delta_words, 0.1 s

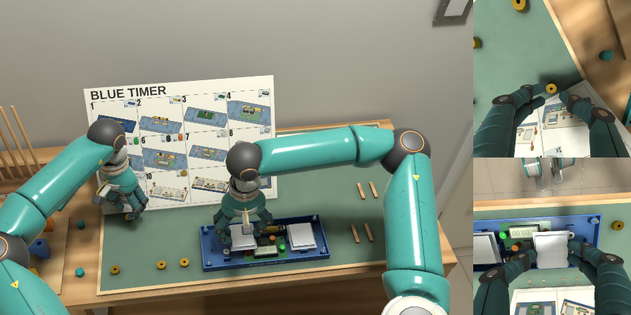R 19 918 603, -1 100 -1, -99 -1 -12, 46, tips 0 -32 145, 12 31 147, -12 31 147. L -246 932 679, 1 100 -1, -89 1 45, 20, tips 0 19 145, 12 -18 147, -12 -18 146. Base. Camera 985, 1 74 67, 100 -1 0

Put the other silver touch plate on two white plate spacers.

R left 30 down 4 near 4 tipaway 0 close 14t500509498i500493499m500493499 L right 0 open 1t500500500i500500500m500500500 B500500500
